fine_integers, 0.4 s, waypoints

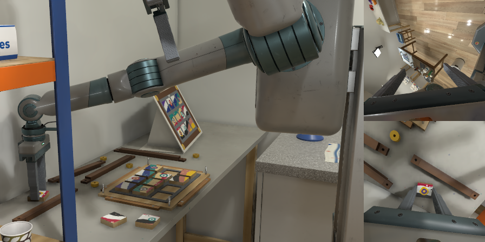R 783 -92 21, 0 0 -100, -23 97 0, 49. L 273 263 518, -41 65 -64, -1 -70 -71, 128. Base. Camera 35 999 539, 26 -94 -23, -96 -27 1
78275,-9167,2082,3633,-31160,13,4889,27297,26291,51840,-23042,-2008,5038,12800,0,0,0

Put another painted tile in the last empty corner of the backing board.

76468,-9618,6170,5860,-30815,62,3908,27335,26288,51835,-23069,-1963,5012,12800,-37,16,7
